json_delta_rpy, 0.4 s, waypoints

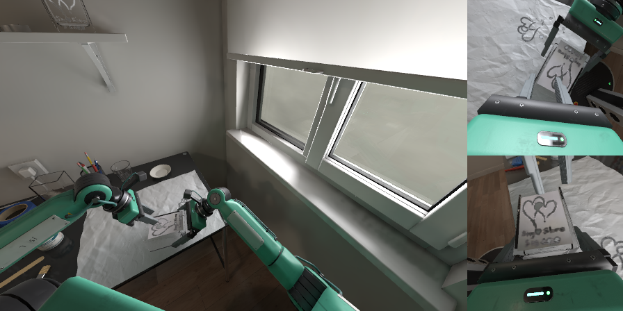R 381 311 35, -44 71 -55, 85 52 0, 110. L 370 385 101, 29 -28 -91, -62 -78 4, 40. Camera 138 25 604, 78 20 -60, 25 -97 0

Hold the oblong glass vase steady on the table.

{"right": {"position": {"x": 0.2, "y": -0.3, "z": 0.0}, "rotation": {"roll": 0.1, "pitch": 0.2, "yaw": 0.0}, "grip": 0.58}, "left": {"position": {"x": 0.0, "y": 0.1, "z": 0.1}}}
